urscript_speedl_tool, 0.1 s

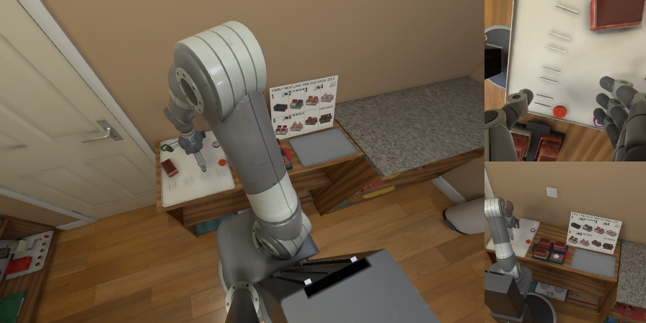R -214 668 455, 0 100 0, -51 0 86, 105, tips 0 -65 176, 30 63 178, 0 63 178, -30 63 178. Base. Camera 789, 0 84 55, 100 0 0

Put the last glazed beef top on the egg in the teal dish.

speedl(in_tool([0.197, 0.128, 0.024, -0.03, -0.01, -0.24]), a=5)
rq_move(78)
set_thumb([0.000, 0.000, 0.000])
set_index([0.000, 0.000, 0.000])
set_middle([0.000, 0.000, 0.000])
set_ring([0.000, 0.000, 0.000])
set_base([0.000, 0.000, 0.00])
